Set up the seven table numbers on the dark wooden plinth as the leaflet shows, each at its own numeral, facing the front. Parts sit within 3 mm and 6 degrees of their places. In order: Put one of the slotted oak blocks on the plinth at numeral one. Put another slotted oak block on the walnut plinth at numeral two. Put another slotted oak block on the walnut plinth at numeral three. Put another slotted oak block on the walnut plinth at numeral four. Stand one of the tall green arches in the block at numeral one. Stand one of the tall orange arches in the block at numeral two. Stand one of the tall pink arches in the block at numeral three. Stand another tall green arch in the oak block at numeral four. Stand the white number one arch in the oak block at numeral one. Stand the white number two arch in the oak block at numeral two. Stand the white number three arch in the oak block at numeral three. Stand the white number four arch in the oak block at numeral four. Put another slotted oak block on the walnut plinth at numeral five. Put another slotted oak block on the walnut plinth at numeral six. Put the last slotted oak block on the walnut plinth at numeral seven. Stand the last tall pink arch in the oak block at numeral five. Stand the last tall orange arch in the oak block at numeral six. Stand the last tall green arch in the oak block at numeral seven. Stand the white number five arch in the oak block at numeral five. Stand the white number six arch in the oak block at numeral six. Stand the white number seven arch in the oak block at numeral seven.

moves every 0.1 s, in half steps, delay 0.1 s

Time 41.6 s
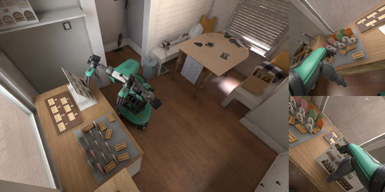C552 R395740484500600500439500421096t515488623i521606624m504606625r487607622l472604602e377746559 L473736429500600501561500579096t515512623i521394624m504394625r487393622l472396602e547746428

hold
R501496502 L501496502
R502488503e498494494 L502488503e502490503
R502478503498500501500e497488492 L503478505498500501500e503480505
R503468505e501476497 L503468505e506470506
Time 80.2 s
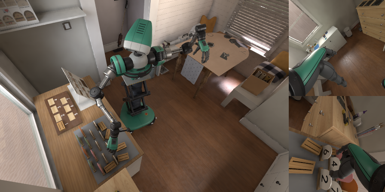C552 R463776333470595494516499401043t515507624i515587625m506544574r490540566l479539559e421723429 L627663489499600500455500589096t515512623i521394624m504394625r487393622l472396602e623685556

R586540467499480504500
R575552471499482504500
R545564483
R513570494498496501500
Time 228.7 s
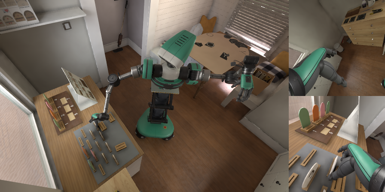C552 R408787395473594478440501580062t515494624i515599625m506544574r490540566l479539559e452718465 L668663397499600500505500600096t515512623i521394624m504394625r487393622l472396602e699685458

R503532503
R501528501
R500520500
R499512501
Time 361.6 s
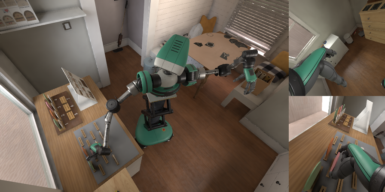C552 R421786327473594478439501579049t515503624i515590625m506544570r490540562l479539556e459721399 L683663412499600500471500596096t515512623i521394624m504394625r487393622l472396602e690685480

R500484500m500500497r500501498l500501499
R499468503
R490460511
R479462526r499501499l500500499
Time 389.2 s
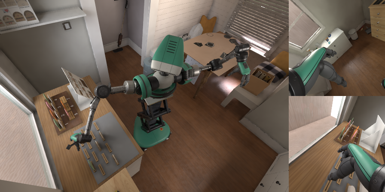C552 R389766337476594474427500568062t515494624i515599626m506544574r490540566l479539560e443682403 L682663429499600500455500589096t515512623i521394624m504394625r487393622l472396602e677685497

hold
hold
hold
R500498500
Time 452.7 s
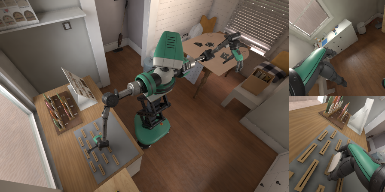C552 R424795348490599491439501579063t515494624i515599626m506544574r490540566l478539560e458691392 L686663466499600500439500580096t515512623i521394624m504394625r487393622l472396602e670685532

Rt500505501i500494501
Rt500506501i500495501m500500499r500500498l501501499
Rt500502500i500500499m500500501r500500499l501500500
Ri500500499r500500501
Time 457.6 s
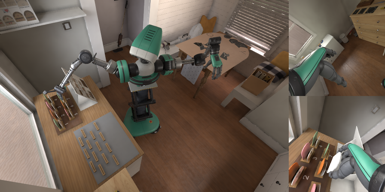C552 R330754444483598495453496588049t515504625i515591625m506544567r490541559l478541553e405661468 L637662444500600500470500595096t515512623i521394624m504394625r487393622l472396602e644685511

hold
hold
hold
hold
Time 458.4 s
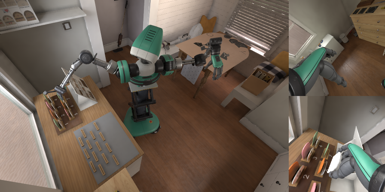C552 R331754444483598495453496588048t515504625i516591626m506544567r490541559l478541553e405661468 L638663443499600500470500595096t515512623i521394624m504394625r487393622l472396602e644685511

R480520527501496502500
R467532542502492504500
R457540554502490504500
R452548562502488504500
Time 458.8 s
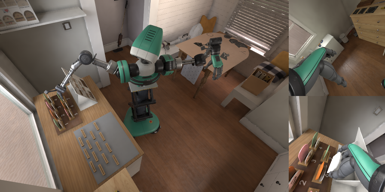C552 R325759451482598496450494586048t515504625i516591626m506544567r490541559l478541553e404663468 L637663443499600500470500595096t515512623i521394624m504394625r487393622l472396602e644685511

R449554566503486505500t502505500i500494500
R449558566503488505500
R453560560503490505500
R469564541502492504500
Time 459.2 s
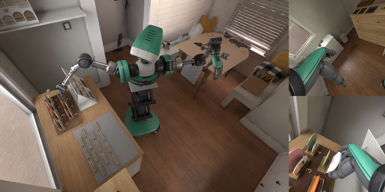C552 R315770463480598495443492582049t516503624i515590625m506544567r490541559l478541553e400671468 L637663443499600500470500595096t515512623i521394624m504394625r487393622l472396602e644685511

R484564523
R493550508499498503500
R498530501
R501514502t499506500
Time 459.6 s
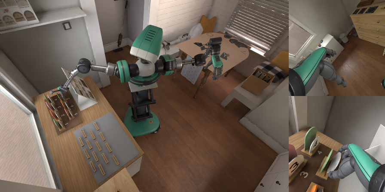C552 R311783469478598495440491579049t516503624i515590625m506544567r490541559l478541553e397681465 L637663443499600500470500595096t515512623i521394624m504394625r487393622l472396602e644685511

hold
hold
R500500500
hold
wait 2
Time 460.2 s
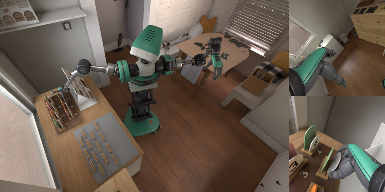C552 R311785469478597495440490579049t515503624i515590625m506544567r490542559l478541553e397683464 L637663443499600500470500595096t515512623i521394624m504394625r487393622l472396602e644685511

hold
hold
R499500503
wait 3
R501500502501502502500
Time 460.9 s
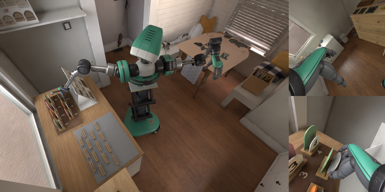C552 R310785469478597495440490579049t515503624i515590625m506544567r490542559l478541553e397683464 L637663443499600500470500595096t515512623i521394624m504394625r487393622l472396602e644685511

R502504504
R502506504499502503500
R499508503
R500508500500500500500
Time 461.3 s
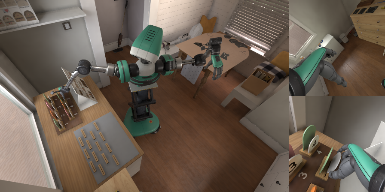C552 R311786470476597495441490580049t515503624i515590625m506544567r490541559l478541553e397683464 L637663443499600500470500595096t515512623i521394624m504394625r487393622l472396602e644685511

R499508498
R499506498
R503506496
R505504496
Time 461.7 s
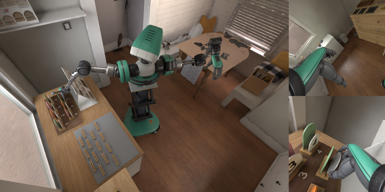C552 R310788469476597495441490580049t515503624i515590625m506544567r490542559l478541553e396685463 L637663443499600500470500595096t515512623i521394624m504394625r487393622l472396602e644685511

R504502494
R505500491t501506501i499494501
R505500491
R504500494499500498500
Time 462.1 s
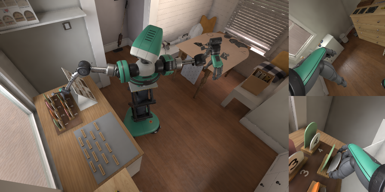C552 R311789468476597495441490580049t516503624i515591626m506544567r490541559l478541553e396685463 L637663443499600500470500595096t515512623i521394624m504394625r487393622l472396602e644685511

R502500495498500496500
R498500496498500492500
R494502501497500488500
R492504502496500486500
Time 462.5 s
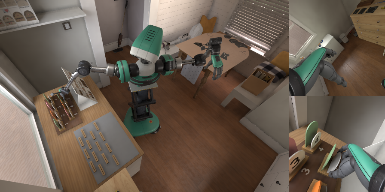C552 R312789467481598494440493580049t516504625i514591626m506544567r490542559l478541553e396685463 L637663443499600500470500595096t515512623i521394624m504394625r487393622l472396602e644685511

R492504502498498486500
R495502503499500487500
R496500502
R498500501500500500500
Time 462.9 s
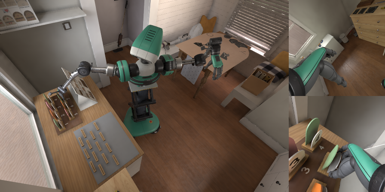C552 R310790468490599492440500580049t516504625i514591626m506544567r490541559l478541553e395688465 L637663443499600500470500595096t515512623i521394624m504394625r487393622l472396602e644685511

hold
hold
R500502500
R500506500t499506500i501494500
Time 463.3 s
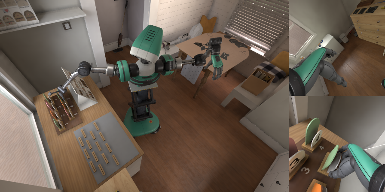C552 R310790468489599492440500580049t516504625i514591626m506544567r490542559l478541553e395689465 L637663443499600500470500595096t515512623i521394624m504394625r487393622l472396602e644685511

R500508500
R500506500
R500504500
R500504500t500505500i500496500
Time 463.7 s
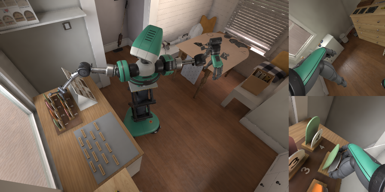C552 R310791468489599492440500580049t515503625i515590625m506544567r490542559l478541553e395690465 L637663443499600500470500595096t515512623i521394624m504394625r487393622l472396602e644685511

Rt500502500i500499500
Rt500499500i500501500
hold
Rt500498500i500502500
Rt500497500i500502500
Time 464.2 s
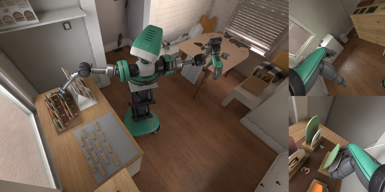C552 R310792468489599492440500580051t515502624i515592625m506544567r490541559l478541553e395690464 L637663443499600500470500595096t515512623i521394624m504394625r487393622l472396602e644685511

Rt500494500i500506500m500500501r500500501l500500501
Rt500494500i500506500m500500504r500499503l500500502
Rm500500506r500499505l500500503
Rm500500505r500499505l500500503
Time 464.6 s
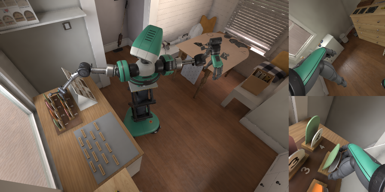C552 R310792468489599492440500580060t515496624i515599625m506543569r490541561l478540555e395690464 L637663443499600500470500595096t515512623i521394624m504394625r487393622l472396602e644685511

Rm500500503r500499503
Rt500499500m500500502r500500502l500500502
Rl501499503
hold
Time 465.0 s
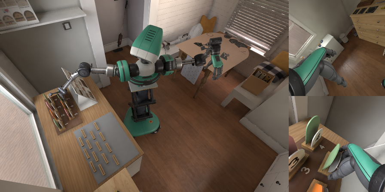C552 R310792468489599492440500580062t514494624i515599625m506543574r490540565l478540558e395690464 L637663443499600500470500595096t515512623i521394624m504394625r487393622l472396602e644685511

Rl500499501
R500496500l500499500
R500482500
R500464500
R500444500
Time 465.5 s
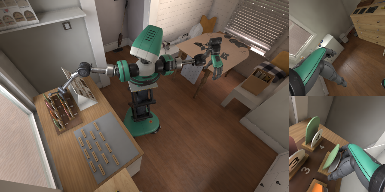C552 R310790468489599492440500580062t514494624i515599625m506543574r490540566l479539559e395689465 L637663443499600500470500595096t515512623i521394624m504394625r487393622l472396602e644685511

R502430499
R508416489
R519412475
R538426454
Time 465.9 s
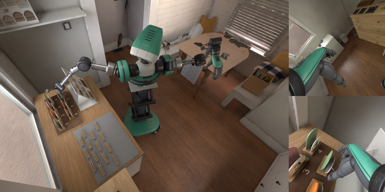C552 R311776467489599492440499580062t514494624i515599625m506543574r490540566l479539559e398678470 L637663443499600500470500595096t515512623i521394624m504394625r487393622l472396602e644685511

R553448433
R560464421
R563472417
R565476417
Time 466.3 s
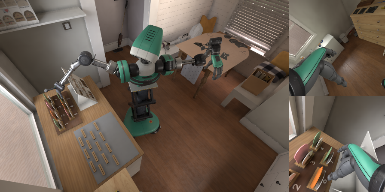C552 R319763456489599492440499580062t514494624i515599625m506543574r490540566l479539559e403665470 L637663443499600500470500595096t515512623i521394624m504394625r487393622l472396602e644685511

R565480417
R565482417
R567484416
R567486416
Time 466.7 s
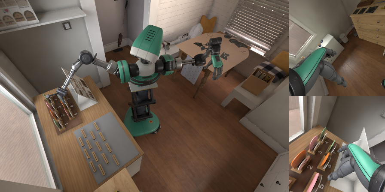C552 R335757435489599492440499580062t515494624i515599625m506543574r490540566l479539559e406660466 L637663443499600500470500595096t515512623i521394624m504394625r487393622l472396602e644685511

R567488416
R565488417
R564490419
R559490424e502510466
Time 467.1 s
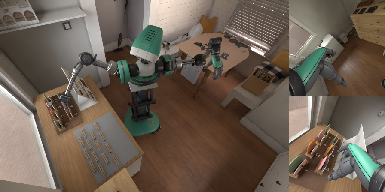C552 R350754417489599492440500580062t515494624i515599625m506543574r490540566l479539559e407660461 L637663443499600500470500595096t515512623i521394624m504394625r487393622l472396602e644685511

R553492433
R537494452
R523496469
R511498486
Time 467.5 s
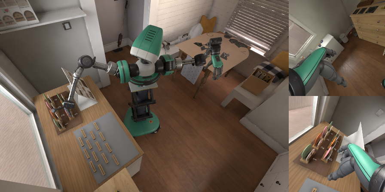C552 R361752402489599492440500580062t514494624i515599625m506543574r490540566l479539559e407663454 L637663443499600500470500595096t515512623i521394624m504394625r487393622l472396602e644685511

hold
hold
R500498500
hold
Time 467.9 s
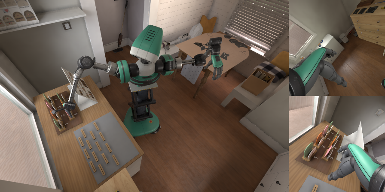C552 R362752400489599492440500580062t514494624i515599625m506543574r490540566l479539559e407663453 L637663443499600500470500595096t515512623i521394624m504394625r487393622l472396602e644685511

hold
hold
hold
hold
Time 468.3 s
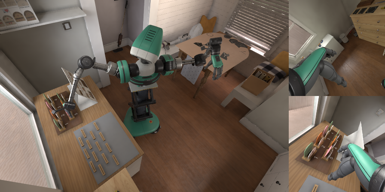C552 R362752400489599492440500580062t514494624i515599625m506543574r490540566l479539559e407663454 L637663443499600500470500595096t515512623i521394624m504394625r487393622l472396602e644685511

hold
R500500500
hold
hold
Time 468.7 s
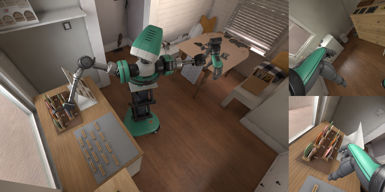C552 R362752400489599492440500580062t514494624i515599625m506543574r490540566l479539559e407663454 L637663443499600500470500595096t515512623i521394624m504394625r487393622l472396602e644685511

done
